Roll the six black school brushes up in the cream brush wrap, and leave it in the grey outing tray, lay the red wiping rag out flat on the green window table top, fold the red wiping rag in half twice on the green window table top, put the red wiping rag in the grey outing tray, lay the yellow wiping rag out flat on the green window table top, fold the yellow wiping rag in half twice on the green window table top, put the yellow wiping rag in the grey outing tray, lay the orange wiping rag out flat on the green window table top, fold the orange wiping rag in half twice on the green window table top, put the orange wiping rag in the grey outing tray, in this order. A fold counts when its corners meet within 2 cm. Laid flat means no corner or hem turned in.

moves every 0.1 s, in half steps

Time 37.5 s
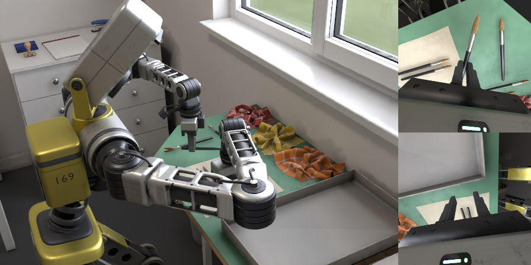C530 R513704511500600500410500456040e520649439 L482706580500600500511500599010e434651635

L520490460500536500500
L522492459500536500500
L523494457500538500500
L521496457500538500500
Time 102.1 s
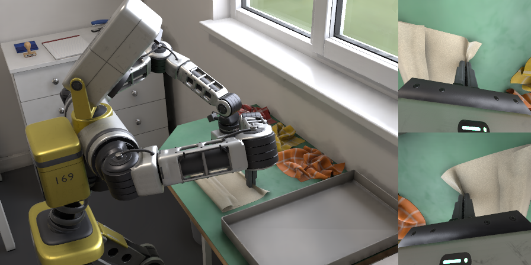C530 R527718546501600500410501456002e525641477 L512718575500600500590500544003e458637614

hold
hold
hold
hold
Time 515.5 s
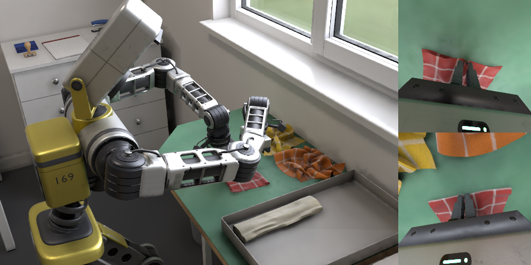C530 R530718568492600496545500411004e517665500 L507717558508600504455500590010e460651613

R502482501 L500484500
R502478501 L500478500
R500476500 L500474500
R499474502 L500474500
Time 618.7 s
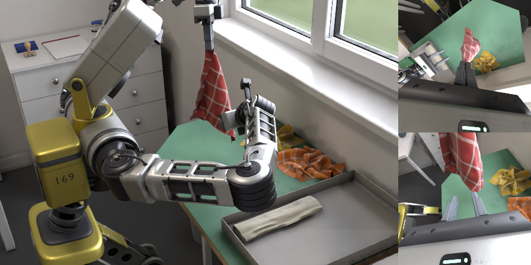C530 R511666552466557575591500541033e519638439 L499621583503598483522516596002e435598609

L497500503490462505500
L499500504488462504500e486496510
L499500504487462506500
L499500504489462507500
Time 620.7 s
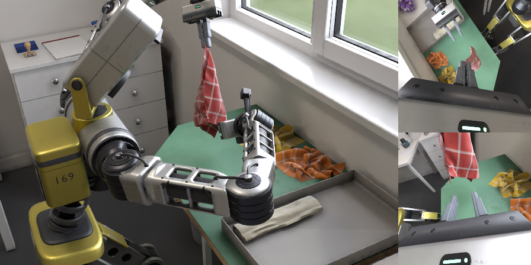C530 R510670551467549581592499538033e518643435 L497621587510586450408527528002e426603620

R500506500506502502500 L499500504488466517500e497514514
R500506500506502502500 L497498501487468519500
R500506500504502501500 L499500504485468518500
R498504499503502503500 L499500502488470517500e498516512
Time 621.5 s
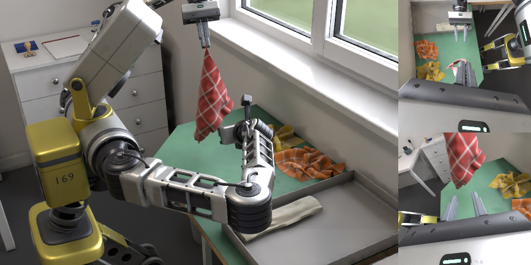C530 R510672551468543584593500536033e517646433 L497621588512580441401504485002e425609625

R500504500504502501500 L499500502495488509500
R500504500 L500500500496492505500e502508505
R499502497502500501500 L500500500
R500502500 L499502502499498502500
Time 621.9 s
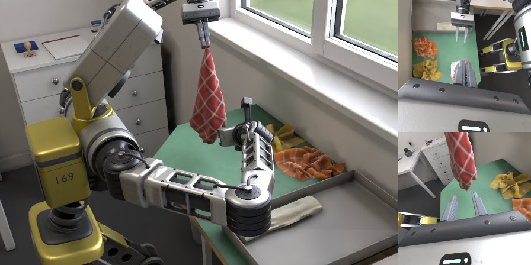C530 R509672551468541585594500535033e517648433 L497621588513579440402501480002e426611626

R500500500
hold
hold
hold
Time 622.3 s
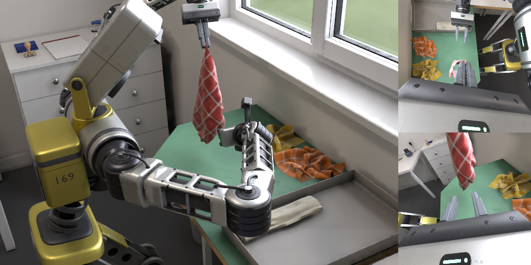C530 R509672551468541585594500535033e517648433 L497621588512579440402500480002e426610626

hold
hold
hold
hold
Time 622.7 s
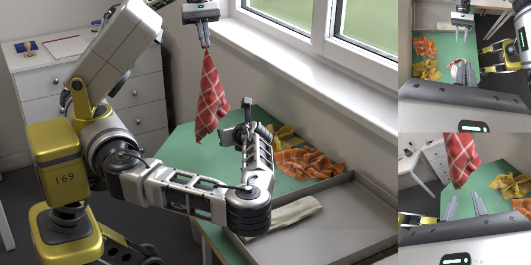C530 R510672551468541585594500535033e517648433 L497621588512579440402500480002e426610626

hold
hold
hold
hold
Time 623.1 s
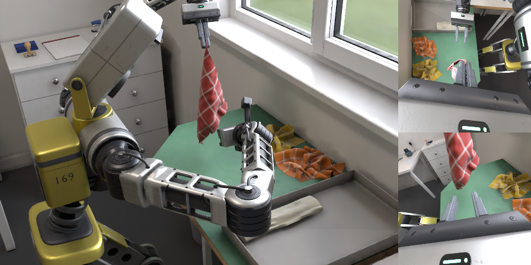C530 R510672551468541585594500535033e517648433 L497621588512579440402500480002e426610626

hold
hold
hold
hold
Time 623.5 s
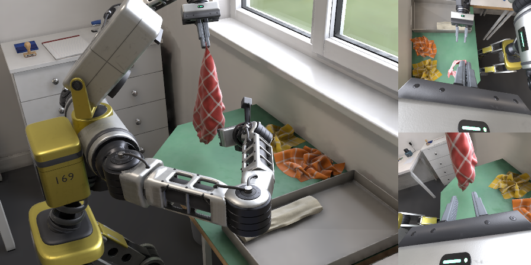C530 R510672551468541585594500535033e517648433 L497621588512579440402500480002e426610626

hold
hold
hold
hold
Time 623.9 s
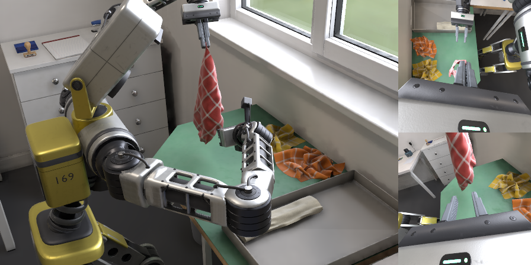C530 R510672551468541585594500535033e517648433 L497621588512579440402500480002e426610626

hold
hold
hold
hold
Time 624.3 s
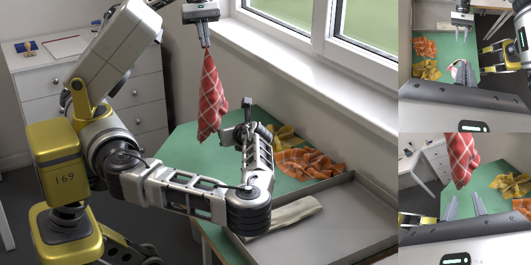C530 R510672551468541585594500535033e517648433 L497621588512579440402500480002e426610626

hold
hold
hold
hold
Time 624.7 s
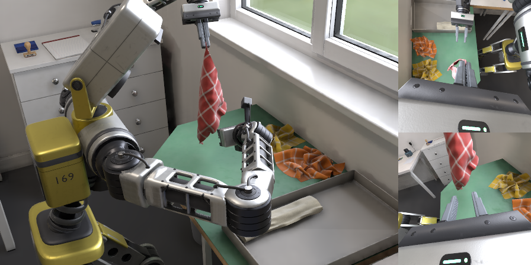C530 R510672551468541585594500535033e517648433 L497621588512579440402500480002e426610626

hold
hold
hold
hold
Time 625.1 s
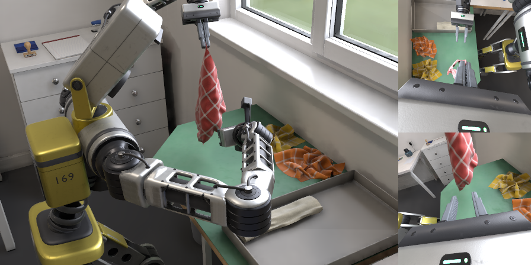C530 R510672551468541585594500535033e517648433 L497621588512579440402500480002e426610626

hold
hold
hold
hold
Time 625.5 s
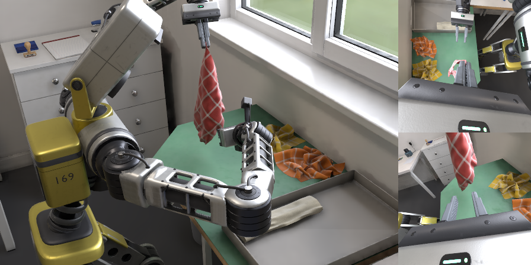C530 R510672551468541585594500535033e517648433 L497621588512579440402500480002e426610626

hold
hold
hold
hold
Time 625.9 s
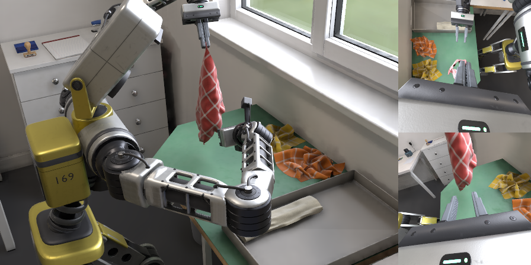C530 R510672551468541585594500535033e517648433 L497621588512579440402500480002e426610626

hold
hold
hold
hold
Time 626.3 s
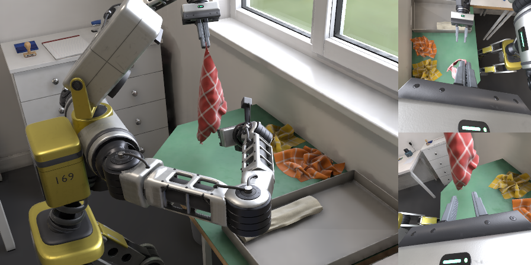C530 R510672551468541585594500535033e517648433 L497621588512579440402500480002e426610626

hold
hold
hold
L500500500502500501500
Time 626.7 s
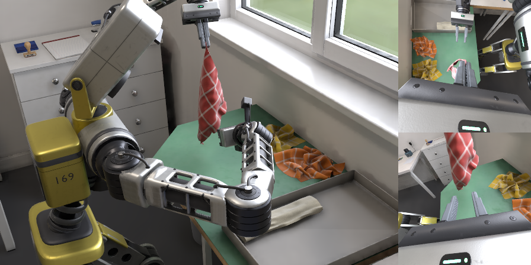C530 R510672551468541585594500535033e517648433 L497621588512579440402500480002e426610626

L501500498506500500500
L501498498515502501500
L501498498520502503500
L501500496522502503500
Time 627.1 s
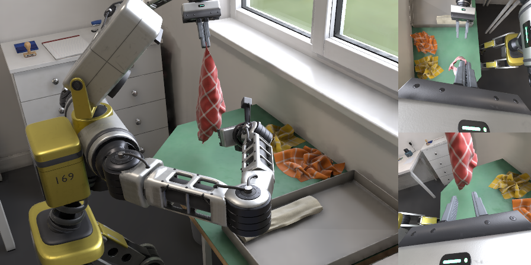C530 R510672551468541585594500535033e517648433 L497621588511585449402501481002e427608624

L501500496522502503500
L501500498524502504500
L501500496524504504500
L503500497524504504500
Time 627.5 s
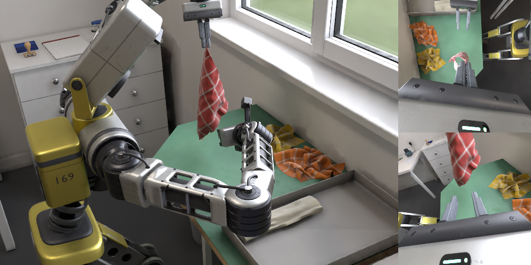C530 R509672551468541585594500535033e517648433 L497621587507593464401501484002e430604619

L503500497525502502500
L501500496525502502500
L501500496524504504500
L501500496523504506500e511478468
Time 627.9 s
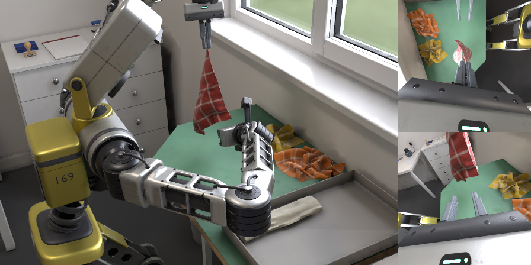C530 R510672551468541585594500535033e517648433 L498621586504598481401501486002e432600613

L501500496524502504500
L501500498524502504500
L500500500521502505500
L501500498516502503500
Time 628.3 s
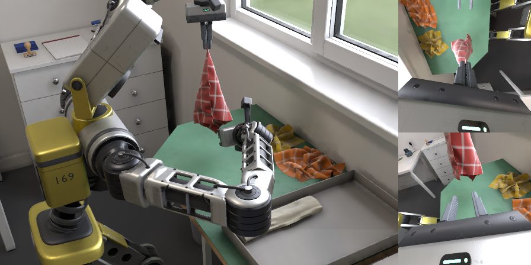C530 R510672551468541585594500535033e517648433 L498621586500600497401500488002e434596607

L501500498510502501500
hold
hold
hold
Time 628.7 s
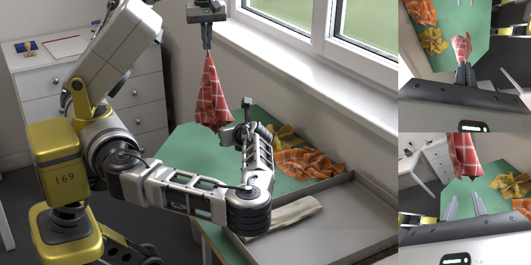C530 R510672551468541585594500535033e517648433 L498621586500600500401500488002e435596606

hold
hold
hold
hold
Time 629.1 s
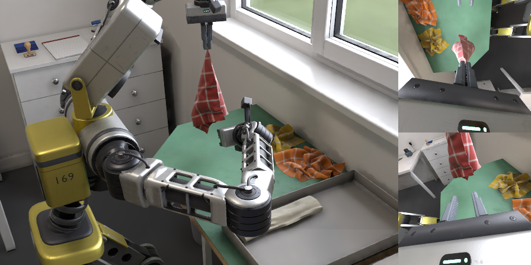C530 R510672551468541585594500535033e517648433 L498621586500600500401500488002e435596606

hold
hold
hold
hold
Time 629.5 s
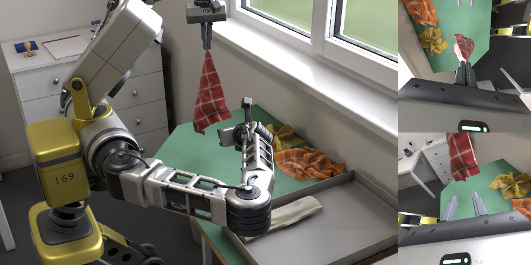C530 R510672551468541585594500535033e517648433 L498621586500600500401500488002e435596606

hold
hold
hold
hold
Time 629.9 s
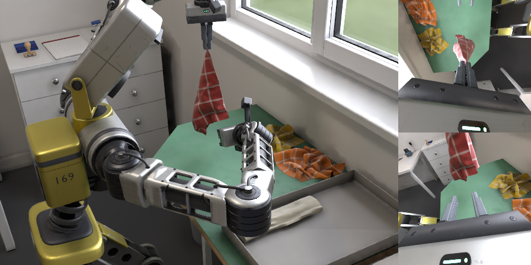C530 R510672551468541585594500535033e517648433 L498621586500600500401500488002e435596606

hold
hold
hold
hold
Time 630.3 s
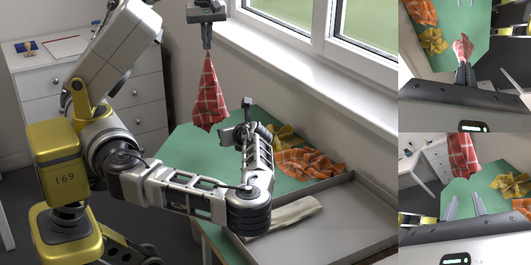C530 R510672551468541585594500535033e517648433 L498621586500600500401500488002e435596606

hold
hold
hold
hold
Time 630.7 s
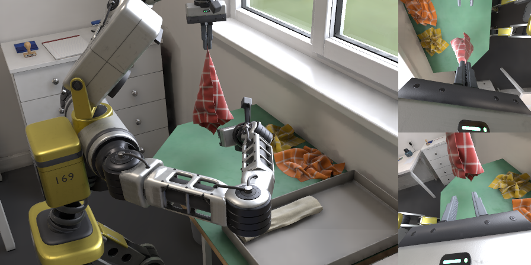C530 R510672551468541585594500535033e517648433 L498621586500600500401500488002e435596606

hold
hold
hold
hold
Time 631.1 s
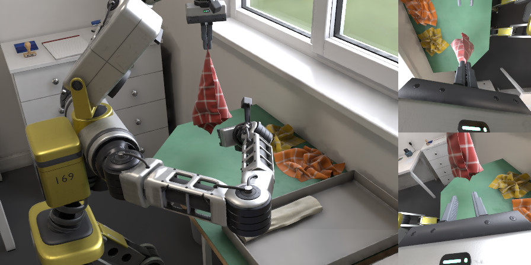C530 R510672551468541585594500535033e517648433 L498621586500600500401500488002e435596606

hold
hold
hold
hold
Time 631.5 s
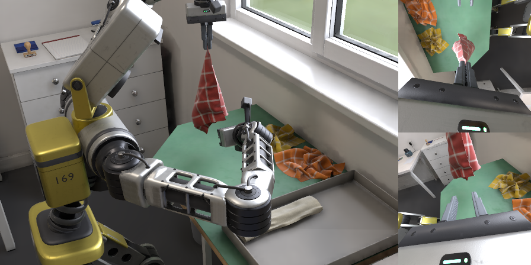C530 R510672551468541585594500535033e517648433 L498621586500600500401500488002e435596606

hold
hold
hold
hold
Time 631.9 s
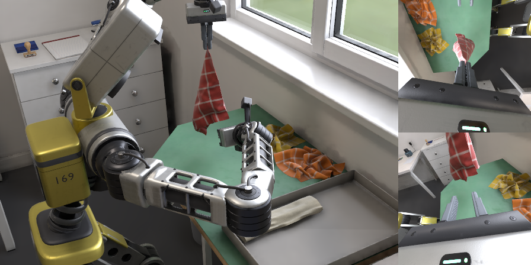C530 R510672551468541585594500535033e517648433 L498621586500600500401500488002e435596606

hold
hold
hold
hold
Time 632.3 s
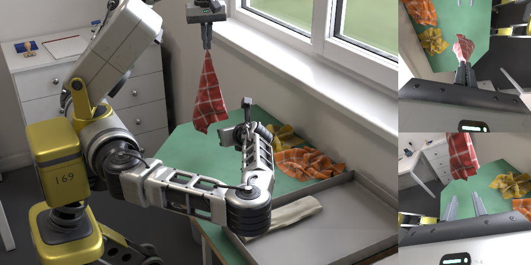C530 R510672551468541585594500535033e517648433 L498621586500600500401500488002e435596606

hold
hold
hold
hold
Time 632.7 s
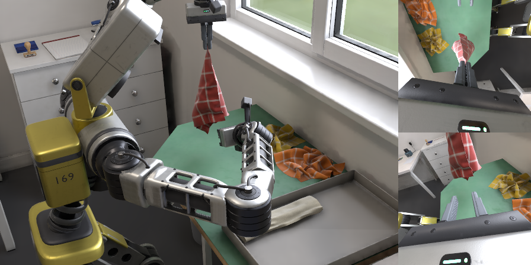C530 R510672551468541585594500535033e517648433 L498621586500600500401500488002e435596606

hold
hold
hold
hold
